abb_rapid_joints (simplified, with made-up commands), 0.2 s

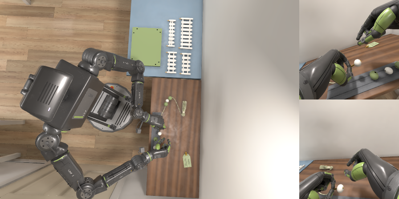R joints 67 35 -92 87 33 -6 91, 570 12 145, 3 78 -62, 95 18 27, 4, tips 15 33 124, 16 60 125, 6 43 73, -10 40 65, -21 39 59. L joints 28 24 -60 108 -18 -76 96, 513 58 66, 43 -26 -87, -85 -43 -30, 0, tips 19 -39 106, 19 -51 108, 7 -45 63, -10 -43 56, -22 -42 50. Torso joints 461. Base. Camera 415 82 1263, -5 10 -99, 89 46 0
T_ROB_R: MoveAbsJ [67.1,35.1,-91.5,87.0,32.7,-5.6,91.1], v10, fine, tool0;
T_ROB_R: g_MoveTo 4.1;
T_ROB_R: Set_thumb [15.4,32.6,123.5];
T_ROB_R: Set_index [15.8,60.0,124.7];
T_ROB_R: Set_middle [6.3,43.4,73.0];
T_ROB_R: Set_ring [-9.9,40.4,64.8];
T_ROB_R: Set_little [-21.1,39.2,58.7];
T_ROB_L: MoveAbsJ [28.3,23.5,-59.8,107.6,-17.8,-75.9,96.3], v10, fine, tool0;
T_ROB_L: g_MoveTo 0.0;
T_ROB_L: Set_thumb [18.7,-38.8,106.1];
T_ROB_L: Set_index [19.2,-51.3,107.8];
T_ROB_L: Set_middle [6.6,-45.3,62.7];
T_ROB_L: Set_ring [-10.4,-42.8,55.6];
T_ROB_L: Set_little [-21.8,-41.8,50.5];
Set_torso [460.9];
Set_base [0.0,0.0,0.0];

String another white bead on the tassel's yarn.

T_ROB_R: MoveAbsJ [68.1,33.7,-91.3,87.4,33.4,-7.8,91.5], v80, fine, tool0;
T_ROB_R: g_MoveTo 0.4;
T_ROB_R: Set_thumb [15.4,35.6,123.5];
T_ROB_R: Set_index [15.8,57.0,124.7];
T_ROB_R: Set_middle [6.3,43.4,70.0];
T_ROB_R: Set_ring [-9.9,40.4,61.8];
T_ROB_R: Set_little [-21.1,39.2,56.7];
T_ROB_L: MoveAbsJ [29.2,29.5,-57.1,107.9,-10.8,-63.3,95.8], v150, fine, tool0;
T_ROB_L: Set_thumb [17.9,-46.8,102.1];
T_ROB_L: Set_index [21.2,-42.3,101.9];
T_ROB_L: Set_middle [6.6,-44.5,63.4];
T_ROB_L: Set_ring [-10.6,-43.1,55.5];
T_ROB_L: Set_little [-21.3,-41.9,50.3];
